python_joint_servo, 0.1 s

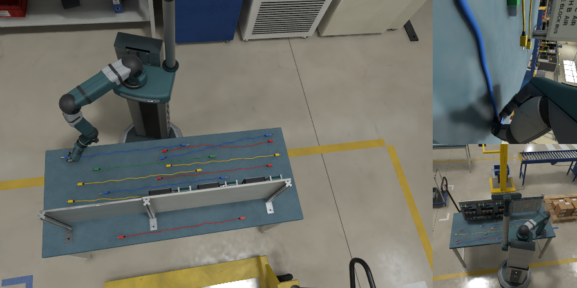R joints 42 87 101 -65 -65, 422 -361 894, 3 -76 -64, 100 7 -4, 1, tips 16 35 124, 16 58 125, 6 44 70. Torso joints 936. Base. Camera 970 397 2802, -38 5 -92, -13 98 11
arm.servo_j([0.737, 1.513, 1.766, -1.138, -1.136])
arm.gripper.move(0.001)
arm.move_thumb(0.016, 0.035, 0.124)
arm.move_index(0.016, 0.058, 0.125)
arm.move_middle(0.006, 0.044, 0.070)
torso.move(0.936)
base.move(0.000, 0.000, 0.000)

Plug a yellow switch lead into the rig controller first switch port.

arm.servo_j([0.738, 1.496, 1.784, -1.139, -1.136])
arm.gripper.move(0.000)
arm.move_thumb(0.018, 0.061, 0.113)
arm.move_index(0.021, 0.032, 0.113)
arm.move_middle(0.006, 0.044, 0.067)
